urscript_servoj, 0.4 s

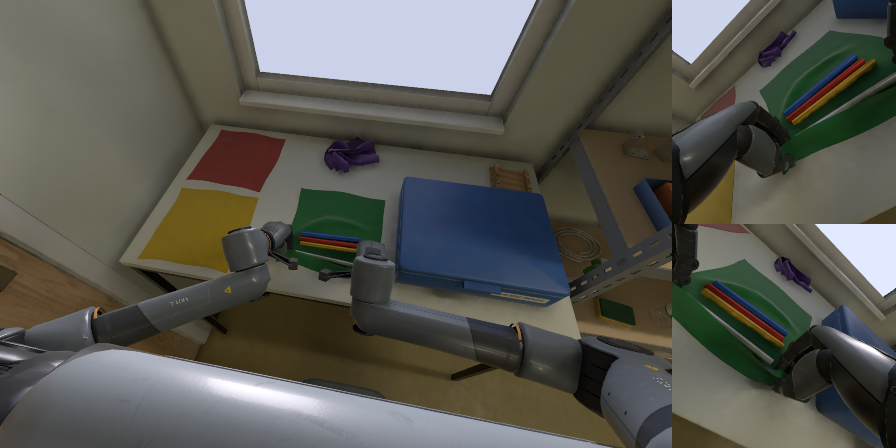R joints 29 33 -79 108 -4 -78 91, 433 -1 817, -1 1 -100, 100 -2 -1, 10, tips 16 32 124, 25 58 125, 6 59 124, -13 53 121. L joints 0 54 -47 118 1 -56 65, 447 205 817, -2 0 -100, -100 2 2, 10, tips 17 -33 124, 25 -61 125, 6 -58 125, -13 -53 121. Torso joints 735. Base. Head 10 56. Camera 117 12 1478, 55 10 -83, 17 -99 0
servoj([0.5009, 0.5689, -1.3875, 1.8821, -0.0626, -1.3624, 1.5920]) # right
rq_move(229) # right
set_thumb([0.016, 0.032, 0.124]) # right
set_index([0.025, 0.058, 0.125]) # right
set_middle([0.006, 0.059, 0.124]) # right
set_ring([-0.013, 0.053, 0.121]) # right
servoj([-0.0072, 0.9343, -0.8248, 2.0546, 0.0144, -0.9699, 1.1336]) # left
rq_move(228) # left
set_thumb([0.017, -0.033, 0.124]) # left
set_index([0.025, -0.061, 0.125]) # left
set_middle([0.006, -0.058, 0.125]) # left
set_ring([-0.013, -0.053, 0.121]) # left
set_torso([0.735])
set_base([0.000, 0.000, 0.0000])
set_head([0.1731, 0.9781])

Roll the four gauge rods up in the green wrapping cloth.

servoj([0.5018, 0.5652, -1.3881, 1.8697, -0.0603, -1.3565, 1.5913]) # right
rq_move(254) # right
set_thumb([0.017, 0.042, 0.123]) # right
set_index([0.023, 0.051, 0.125]) # right
set_middle([0.006, 0.052, 0.124]) # right
set_ring([-0.013, 0.048, 0.121]) # right
servoj([-0.0036, 0.9297, -0.8278, 2.0412, 0.0150, -0.9657, 1.1314]) # left
rq_move(255) # left
set_thumb([0.017, -0.038, 0.124]) # left
set_index([0.024, -0.055, 0.125]) # left
set_middle([0.006, -0.051, 0.125]) # left
set_ring([-0.013, -0.048, 0.121]) # left
set_base([0.000, 0.000, -0.0007])
